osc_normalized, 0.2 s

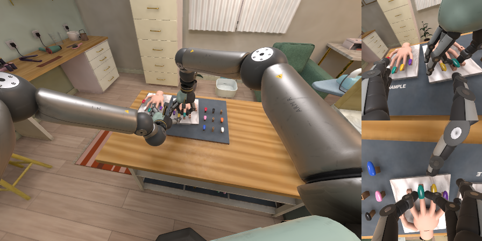R 684 -145 901, 1 5 -100, 27 96 5, 10, tips 0 -16 144, 23 78 145, 0 12 146, -23 78 145. L 662 -42 930, 88 -24 -40, -37 -88 -30, 126, tips 0 76 145, 23 -74 147, 0 -74 147, -23 -74 147. Camera 136 -16 1414, 69 -14 -71, -19 -98 0

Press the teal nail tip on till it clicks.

[0.000, 0.000, -0.006, -0.006, 0.002, 0.000, 1.00, 0.000, 0.000, 0.000, 0.000, 0.000, 0.000, 0.000, 0.000, 0.000, 0.000, 0.000, 0.000, 0.028, -0.021, 0.000, 0.000, 0.000, 0.000, -1.00, 0.000, 0.000, 0.000, 0.000, 0.000, 0.000, 0.000, 0.000, 0.000, 0.000, 0.000, 0.000]
